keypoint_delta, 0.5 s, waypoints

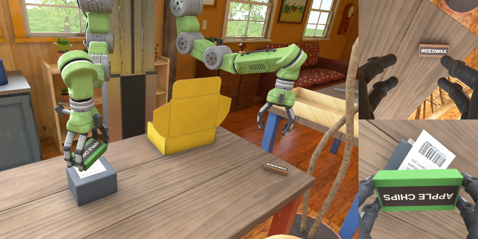R -242 404 616, -1 100 9, 29 -8 95, 104, tips 18 -60 147, 18 60 148, -18 60 148, -18 -60 148. L 375 377 807, -5 99 -10, 91 1 -41, 60, tips 18 38 146, 18 -38 147, -18 -38 147, -18 38 147. Base. Camera 538, 3 41 91, 100 -7 0

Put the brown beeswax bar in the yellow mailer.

R583496644483491503493510469t500508501i500488501m500488501r500511501 L519527479515499484481500500t500510500i500489500m500489500r500511500 B500500500
